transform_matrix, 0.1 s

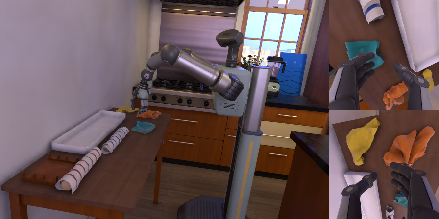R 631 -221 151, 23 1 -97, -97 -1 -23, 31, tips 0 -25 145, 23 23 146, 0 23 147, -23 23 146. L 604 32 127, 22 0 -98, 86 -46 19, 43, tips 0 31 145, 23 -30 147, 0 -30 146, -23 -29 146. Base. Camera 258 1464 545, 11 -96 -27, -99 -14 8
right matrix: 0.007 -0.973 0.230 0.631 -1.000 -0.005 0.007 -0.221 -0.006 -0.230 -0.973 0.151; gripper: 0.031; thumb: 0.000 -0.025 0.145; index: 0.023 0.023 0.146; middle: 0.000 0.023 0.147; ring: -0.023 0.023 0.146
left matrix: 0.454 0.865 0.215 0.604 0.886 -0.464 -0.004 0.032 0.097 0.193 -0.977 0.127; gripper: 0.043; thumb: 0.000 0.031 0.145; index: 0.023 -0.030 0.147; middle: 0.000 -0.030 0.146; ring: -0.023 -0.029 0.146
base: 0.000 0.000 0.000

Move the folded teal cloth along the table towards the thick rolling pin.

right matrix: 0.007 -0.973 0.231 0.630 -1.000 -0.005 0.007 -0.221 -0.006 -0.231 -0.973 0.152; middle: 0.000 0.023 0.146; ring: -0.023 0.024 0.146
left matrix: 0.432 0.879 0.201 0.599 0.898 -0.439 -0.010 0.034 0.079 0.185 -0.980 0.119; gripper: 0.044
